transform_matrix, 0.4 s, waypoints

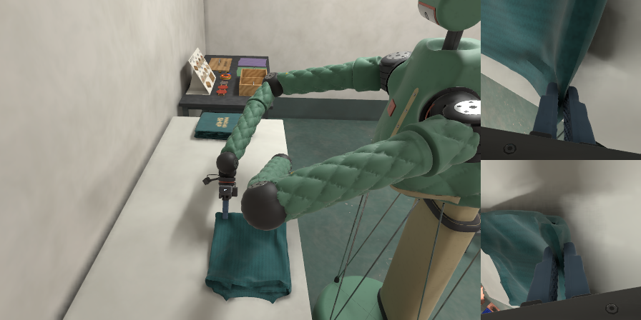R 720 39 75, 0 53 -85, 0 -85 -53, 9. L 511 40 77, 1 53 -85, 0 -85 -53, 8. Base. Camera 617 982 936, 4 -84 -54, -100 -6 1
right matrix: 1.000 0.002 0.000 0.720 0.001 -0.849 0.528 0.039 0.001 -0.528 -0.849 0.075; gripper: 0.009
left matrix: 1.000 -0.001 0.006 0.511 -0.004 -0.850 0.526 0.040 0.005 -0.527 -0.850 0.077; gripper: 0.008
base: 0.000 0.000 0.000

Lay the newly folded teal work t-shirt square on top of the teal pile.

right matrix: 1.000 -0.004 -0.002 0.720 -0.003 -0.965 0.262 0.085 -0.002 -0.262 -0.965 0.229; gripper: 0.007
left matrix: 1.000 -0.001 0.005 0.511 -0.002 -0.965 0.264 0.087 0.005 -0.264 -0.965 0.231; gripper: 0.004
